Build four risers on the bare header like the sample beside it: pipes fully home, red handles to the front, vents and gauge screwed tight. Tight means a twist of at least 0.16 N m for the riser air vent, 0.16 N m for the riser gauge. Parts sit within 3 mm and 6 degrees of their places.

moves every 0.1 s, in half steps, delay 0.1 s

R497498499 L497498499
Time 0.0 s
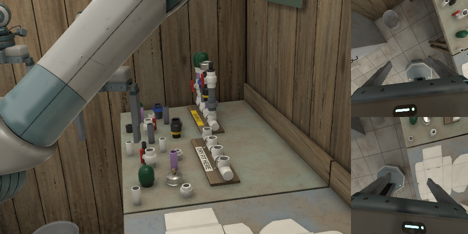C520 R454594470500600500598500478128e496498400 L367592553500600500597501478128e291543519

R497494499 L497494499
R497480499e499482507 L497480499e504484500
R498462496e498464505 L498462496e503466501
R498444496e500448504 L498444496e504450500
R498432496e499442503 L497432497e504442500
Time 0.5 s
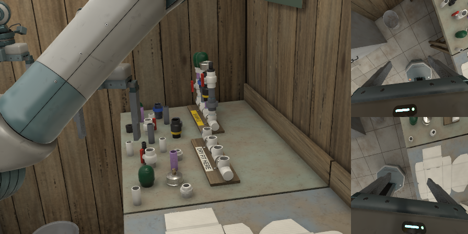C520 R454591470500600500598500478128e496496400 L367589553499600500598501478128e291540519

R497432497e498442505 L497432497e504442500
R497438499e498442505 L497438499e504444500
R497444499e499444507 L497444499e504448500
R497444499e499446507 L497446499e503448501
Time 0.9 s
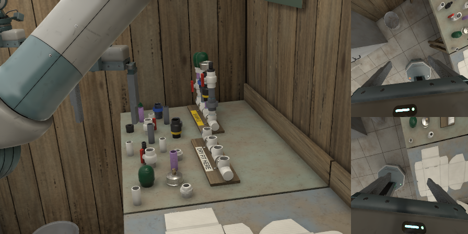C520 R454581469500600500598500478128e495486400 L367578553500600500598501478128e291530519

R497452499e500448511 L497452497e503452501
R497466499e501458513 L497466497e501464502
Re501476513
hold
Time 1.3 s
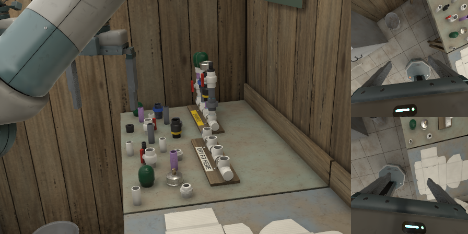C520 R454573470500600500598500478128e495478400 L367571553499600500598501478128e291522519

hold
hold
hold
hold
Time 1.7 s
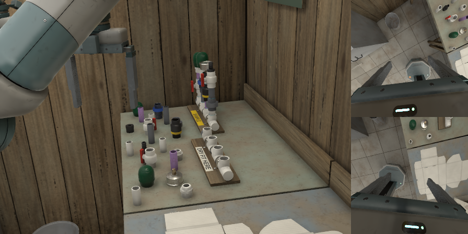C520 R454572470500600500598500478128e496476401 L367570553499600500598501478128e291521519

B501501498
B504505492
B509509483
B514514475
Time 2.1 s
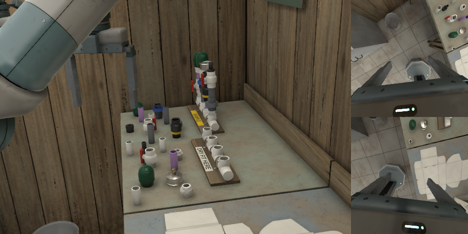C520 R455572469500600500597500477128e495476400 L368570553499600500597501477128e292521520

R496498502 B519518467
B524522460
B528526453
B531529446
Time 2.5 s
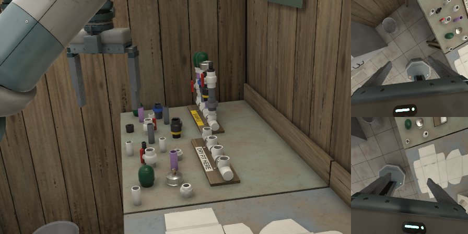C520 R457572469500600500595500468128e491476396 L379570561500600500595501468128e300521535

B534532439
B538535434
B541537429
B544539425
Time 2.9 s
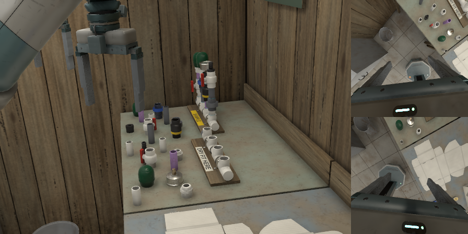C520 R460572467500600500588500452128e481476389 L400570571500600501587501451128e318521560

B546541422
B547542419
B548543417
B549543417
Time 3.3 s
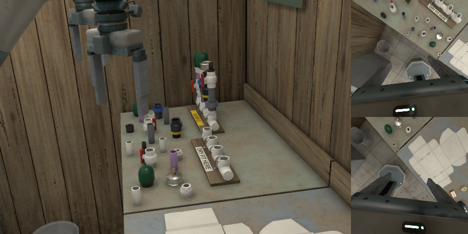C520 R465572464500600500574500433128e467476383 L430570580500600500574501432128e348521587

B549543417
B548542417
B547542419
B545541422
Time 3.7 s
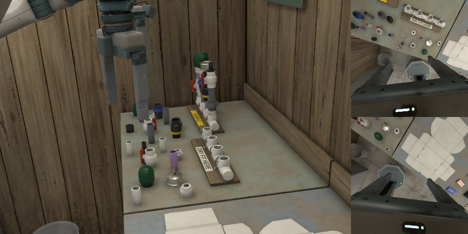C520 R469572459500600500555500416128e450476380 L464570580500600500555501416128e386521608

B543539425
B541537429
B538534435
L498498498 B535531440
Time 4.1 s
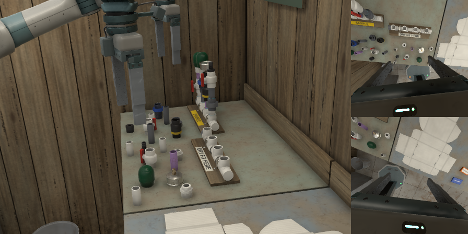C520 R471572454500600500535500406128e435476382 L494570573500600501534501406128e424521618

B531529446
B527526453
B522521460
B518517468
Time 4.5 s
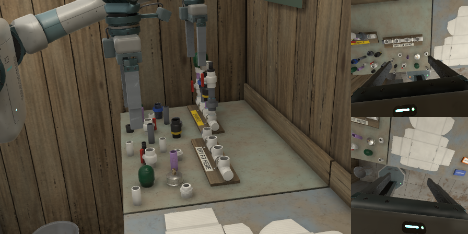C520 R472572451500600500519500402128e425476385 L514570563500600501518501402128e452521620

B513513476
B509509484
B504505492
hold
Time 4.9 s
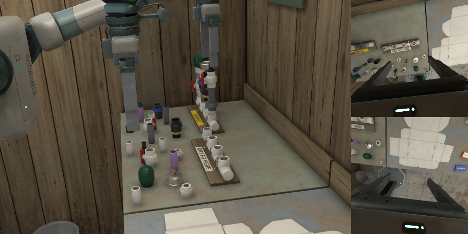C520 R472572449500600500511500401128e420476387 L523570558500600501511501401128e466521619

hold
hold
hold
hold
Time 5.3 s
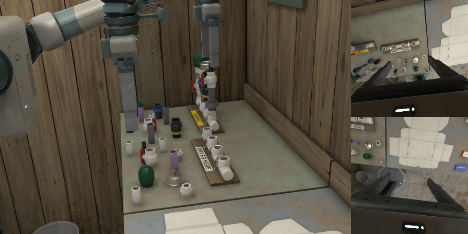C520 R472572448500600500511500401128e420476387 L523570558500600501510501401128e466521619

hold
hold
hold
hold
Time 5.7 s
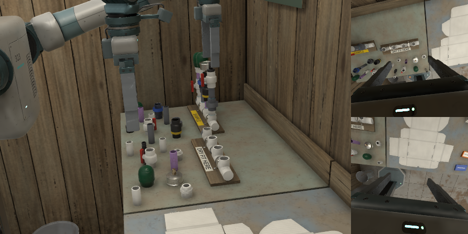C520 R472572448500600500511500401128e420476387 L523570558500600501510501401128e466521619

E512501
E538502
E571504
E597505
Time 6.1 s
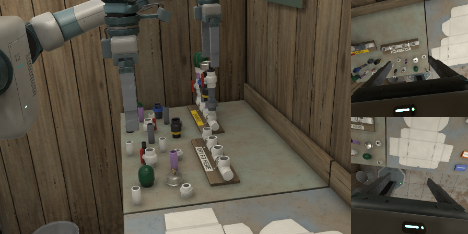C520 R472572448500600500511500401128e420476387 L523570558500600501510501401128e466521619

E606505
E594505
E564503
hold
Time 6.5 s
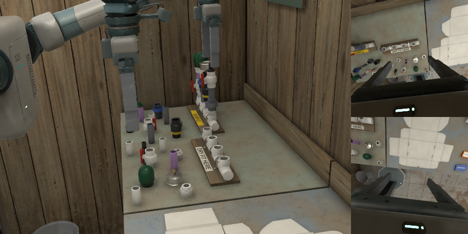C520 R472572448500600500511500401128e420476387 L523570558500600501510501401128e466521619

hold
hold
hold
hold
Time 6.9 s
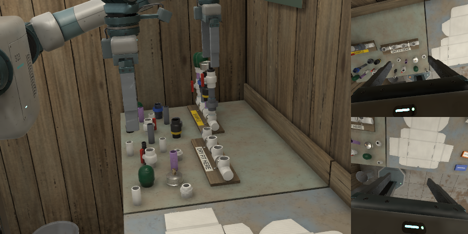C520 R472572448500600500511500401128e420476387 L523570558500600501510501401128e466521619

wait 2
L497500501
L498504496497498501500
L496510486494494503500
L498518476488490505500
L498524464483486506500
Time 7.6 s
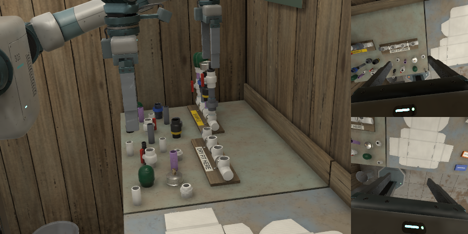C520 R472572448500600500511500401128e420476387 L523571556499600499512499401128e467522619

L496532454477480508500
L494534443473476510500e512536495
L491538432469472514500e511542497
L488534421464466518500e507540500
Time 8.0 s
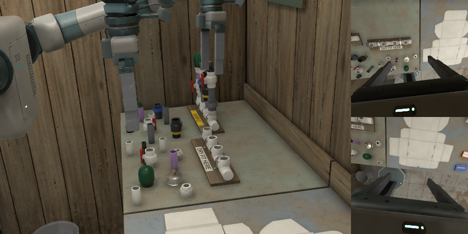C520 R472572448500600500511500401128e420476387 L523577548495599486524487404128e468527618

L485528410457462522500e508548502
L481514406454458524500e504546509
L477498404452456528500e502546513
L473480403449454533500e495536520
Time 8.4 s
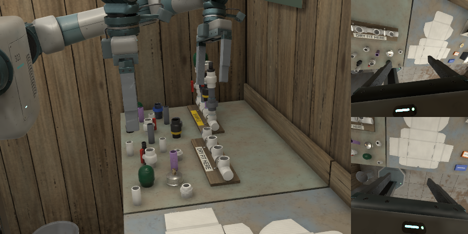C520 R472572448500600500511500401128e420476387 L521581533489592462546470416128e469533619

L470462404446454538500e494530522
L471444407444450544500e492532526
L472428412443448550500e489532531
L476416421441446558500e488530532
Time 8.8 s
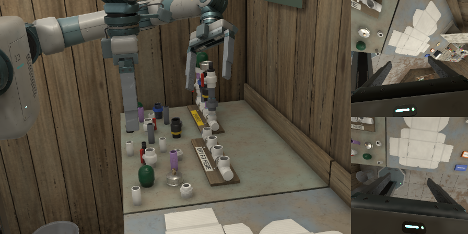C520 R472572448500600500511500401128e420476387 L517576517486573433573462443128e468538623

L483404433441444565500e484524535
L494398446441444574500e480530539
L507392460440442581500e481528537
L520394477439442590500e481534537
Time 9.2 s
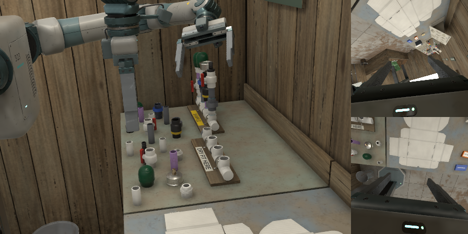C520 R472572448500600500511500401128e420476387 L515561505490542410597483481128e465542629

Re509494505 L535400495440442597500e477532540
L549412512440444604500e477536540
L564430530441446609500e475534539
L572450546443446615500
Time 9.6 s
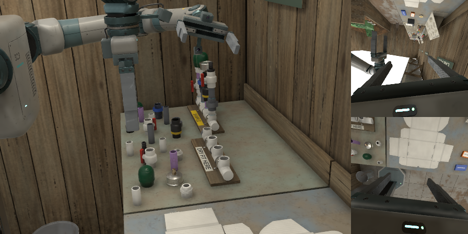C520 R472572448500600500511500401128e420476387 L521545504508508401593536511128e461546636

L580476562443446619500
L582504575443446622500
L578534584445448623500
L572566592447448624500
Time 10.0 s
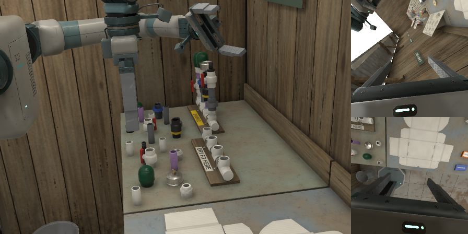C520 R472572448500600500511500401128e420476387 L534541514539493408543590512128e456550643

L559596599450446623500
L540622602452444623500
L520642606455444622500
L499656613460442618500
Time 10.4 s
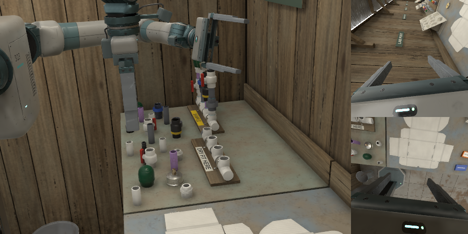C520 R472572449500600500511500401128e420476387 L544557530566507426474595485128e451554649

L484666624464438613500
L469666642470434608500
L455660659476430602500
L442650672481428593500
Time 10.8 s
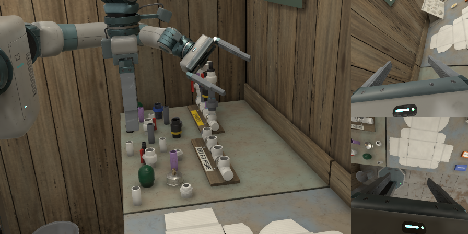C520 R472572449500600500511500401128e420476387 L542584551575540447434557450128e444558656

L426636679487426587500
L413624678490426582500
L399608670493428577500
L387594659496432571500
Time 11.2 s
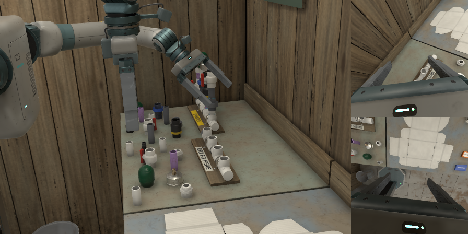C520 R472572449500600500511500401128e420476387 L530607580564571471443519420128e434558664

L380580643497436565500e446502533
L376566627500442560500e447502532
L374552610500446556500e453504526
L378538596502452552500
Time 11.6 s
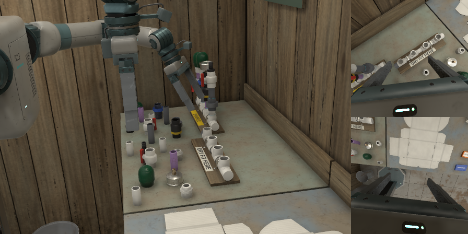C520 R472572449500600500511500401128e420476387 L511620604541591489472500404128e423558670

L385528584503458548500
L394520571504462541500
L403514560504468537500
L415508548503472532500
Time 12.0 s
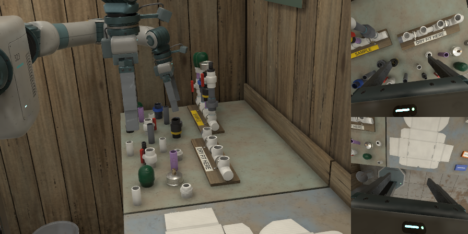C520 R472572449500600500511500401128e420476387 L492626617518598497498497400128e416557674

L429504540503478527500
L442502529502482520500
L456500521503486515500
L470498513
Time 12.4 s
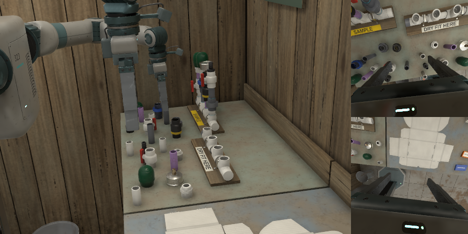C520 R472572449500600500511500401128e420476387 L480627624504600499511499401128e411557676

L484498507501496505500
hold
hold
hold
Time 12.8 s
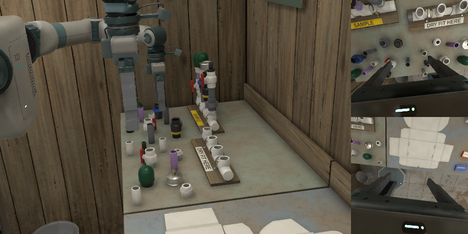C520 R472572449500600500511500401128e420476387 L478627625500600500514500401128e410556677

hold
hold
L497496498
hold
L497496498
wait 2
L498516480500500500460
L499538458500500500460
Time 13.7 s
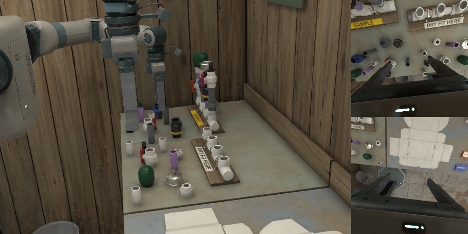C520 R472572449500600500511500401128e420476387 L478626625500600500514500401128e410556677

L498564432500500500460
L499580418500500500460
L497590413500500500460
L497592417500500500490
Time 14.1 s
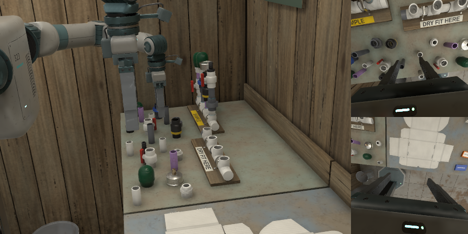C520 R472572449500600500511500401128e420476387 L478635616500600500514500401053e416561674

L497576441
L498556464
L496534486
L499518495
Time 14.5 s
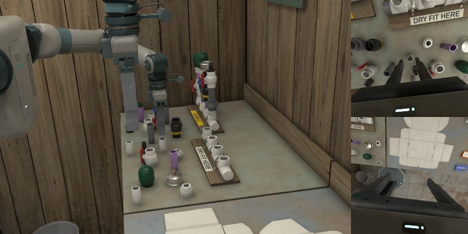C520 R472572449500600500511500401128e420476387 L478649605499600500514500401043e423569669

L498508499
hold
hold
hold
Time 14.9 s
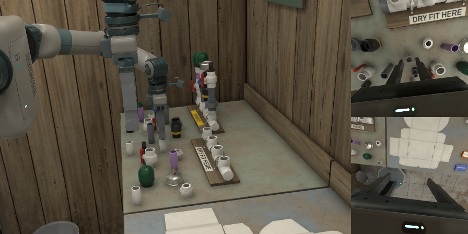C520 R472572449500600500511500401128e420476387 L478651605500600500514500401043e423570669

L498520499
L498542499
L496560500
L497560501
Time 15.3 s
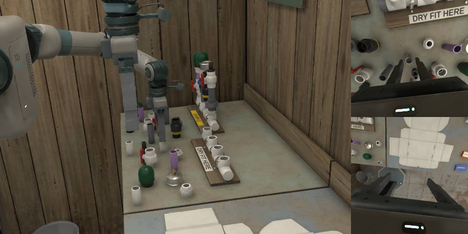C520 R472572449500600500511500401128e420476387 L478655605500600500514500401043e423572668

L497542501
hold
hold
hold
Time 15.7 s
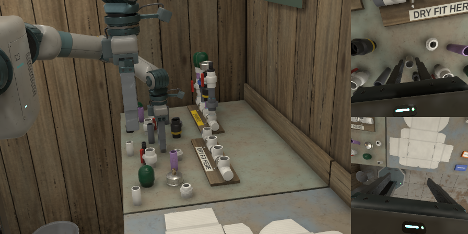C520 R472572449500600500511500401128e420476387 L477662605500600500514500401043e423575667

hold
L498498499500500500460
L498498499500500500460
L498498499500500500472
hold
